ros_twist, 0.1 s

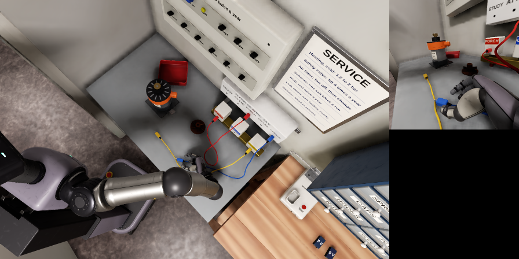R 359 -322 27, -23 79 -57, 96 28 1, 17, tips 13 18 105, 13 60 105, 6 36 62, -8 34 55. Base. Camera 232 -443 1154, 23 14 -96, 53 -85 1

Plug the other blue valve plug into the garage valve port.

twist: {linear: {x: -0.014, y: 0.050, z: -0.049}, angular: {x: 0.00, y: 0.00, z: 0.00}}
gripper: {position: 0.016}
thumb: {thumb_x: 0.001, thumb_y: 0.019, thumb_z: 0.000}
index: {index_x: 0.000, index_y: -0.019, index_z: 0.000}
middle: {middle_x: 0.000, middle_y: 0.000, middle_z: 0.000}
ring: {ring_x: 0.000, ring_y: 0.000, ring_z: 0.000}
cmd_vel: {linear: {x: 0.000, y: 0.000}, angular: {z: 0.00}}
